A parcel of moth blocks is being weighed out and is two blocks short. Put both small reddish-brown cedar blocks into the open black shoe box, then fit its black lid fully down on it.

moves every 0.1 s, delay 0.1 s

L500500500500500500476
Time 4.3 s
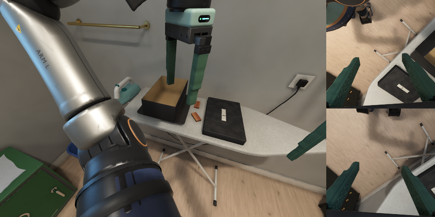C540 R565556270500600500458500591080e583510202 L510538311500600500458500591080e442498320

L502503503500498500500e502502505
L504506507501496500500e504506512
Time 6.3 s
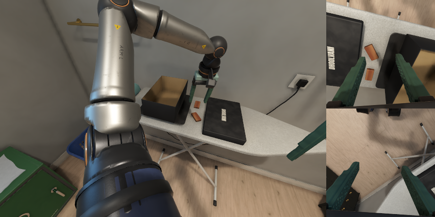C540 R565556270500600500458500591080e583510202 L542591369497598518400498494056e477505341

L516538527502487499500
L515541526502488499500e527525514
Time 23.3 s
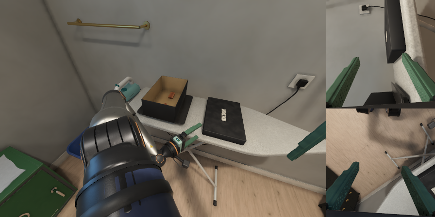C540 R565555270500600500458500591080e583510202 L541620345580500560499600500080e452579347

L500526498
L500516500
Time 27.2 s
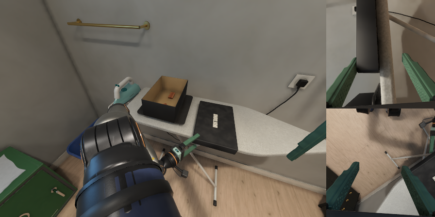C540 R565556270500600500458500591080e583510202 L542631344582500557499600500080e453583345

L497491498500513499500
L497493497500515500500
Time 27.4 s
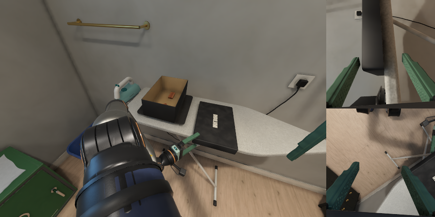C540 R565556270500600500458500591080e583510202 L542629344586500551500600500080e452578347

L496493497500515500500
L498496498500509500500
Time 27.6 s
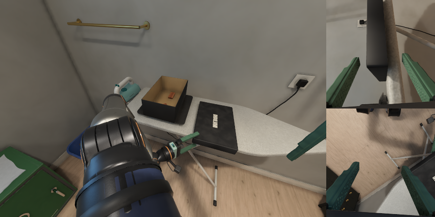C540 R565556270500600500458500591080e583510202 L541628343591500541500600500080e451572348

hold
hold
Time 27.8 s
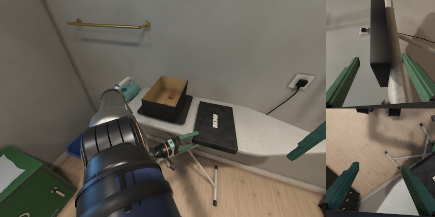C540 R565556270500600500458500591080e583510202 L540627343593501536500600500080e451571349

L500500500501500499460
L500500500500500499460
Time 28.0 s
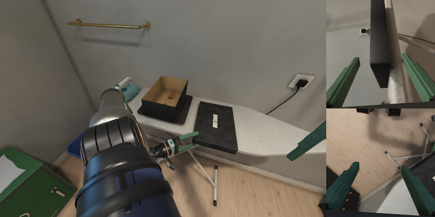C540 R565556270500600500458500591080e583510202 L540627343593500536500600500080e451571349

L500500500500500500460
L500500500500500500461
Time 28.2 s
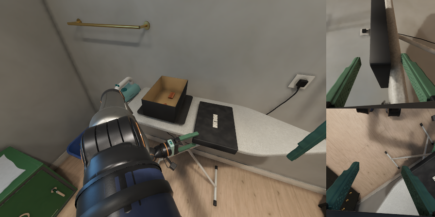C540 R565556270500600500458500591080e583510202 L540627343593500536500600500067e451571349

hold
L500500500
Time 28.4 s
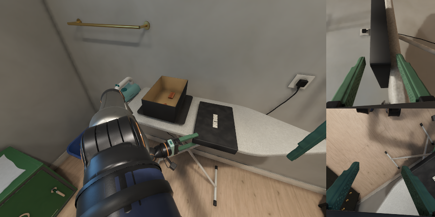C540 R565556270500600500458500591080e583510202 L540627343593500536500600500044e451571349

hold
hold
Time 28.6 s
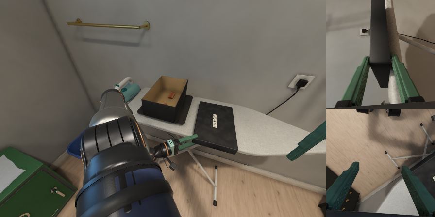C540 R565556270500600500458500591080e583510202 L540627343593499536501600500036e451571349

L500500500500500501494
L500496500
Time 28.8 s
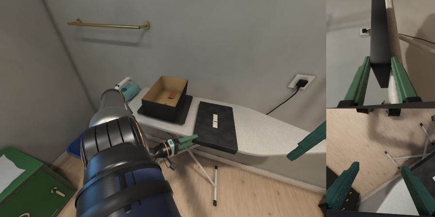C540 R565556270500600500458500591080e583510202 L540627343593500536500600500036e451571349

L499490501
L498479505
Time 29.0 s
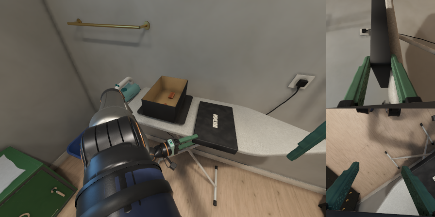C540 R565556270500600500458500591080e583510202 L540626343593501536499600500035e450569349

L497470510
L495462516
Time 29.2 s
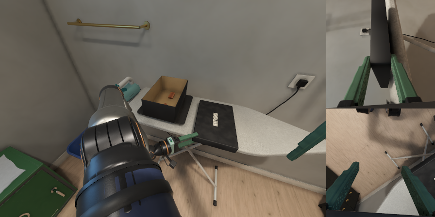C540 R565556270500600500458500591080e583510202 L540621344593501536499600500035e449562350

L493458520
L492455522
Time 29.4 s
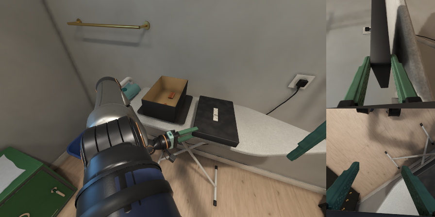C540 R565556270500600500458500591080e583510202 L538610350593501536499600499035e449550351

L493456522
L493457522e494448487
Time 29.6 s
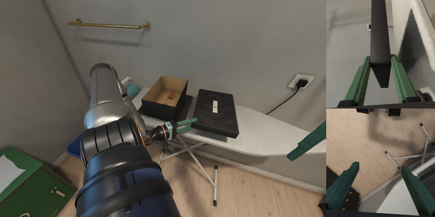C540 R565556270500600500458500591080e583510202 L537602353593501536499600500035e448538349

L492458523
L489460524
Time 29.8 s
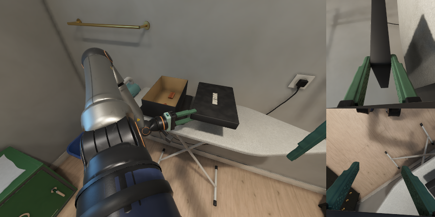C540 R565556270500600500458500591080e583510202 L535590360593501536499600499035e447526345

L486465525
L480476529501500500500
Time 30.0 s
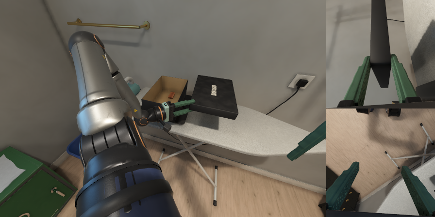C540 R565555270500600500458500591080e583510202 L532582365593501536499600499035e446517341

L473487533
L467494535500500500500
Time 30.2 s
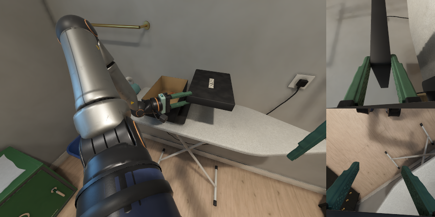C540 R565555270500600500458500591080e583510202 L528579370594501535498600500035e446512338

L464497536
L464499533500500501500
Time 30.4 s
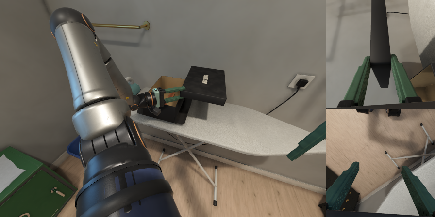C540 R565555270500600500458500591080e583510202 L518578380594502535498600500035e446511337

L462500528
L459501517
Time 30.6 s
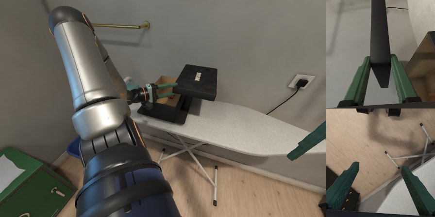C540 R565555270500600500458500591080e583510202 L512578384594503534497600500035e446511337

L454501508500499500500
L451501501500500501500
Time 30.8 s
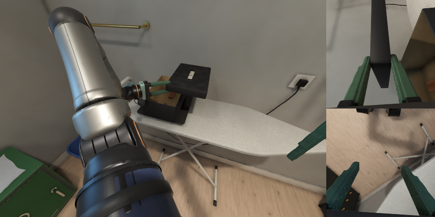C540 R565555270500600500458500591080e583510202 L500578387594504535496600499035e446512337

L451501498
L457501497500500501500
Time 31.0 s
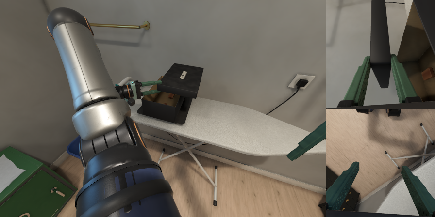C540 R565555270500600500458500591080e583510202 L491578387594505534495600499035e445512337

L462501498
L473501499
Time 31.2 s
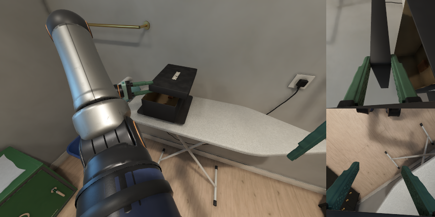C540 R565555270500600500458500591080e583510202 L482578386594506534494600499035e444513337

L485501500
L494500500
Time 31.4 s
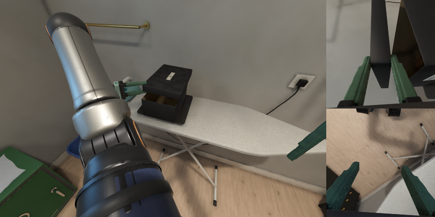C540 R565555270500600500458500591080e583510202 L477579386594506534494600499035e443514337

hold
hold
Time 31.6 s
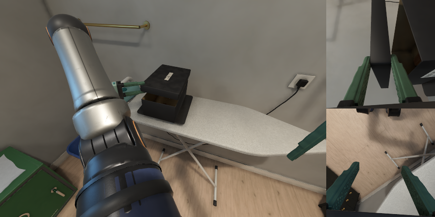C540 R565555270500600500458500591080e583510202 L476579386594506534494600499035e443514337

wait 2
L500503500
L500507500500501501500
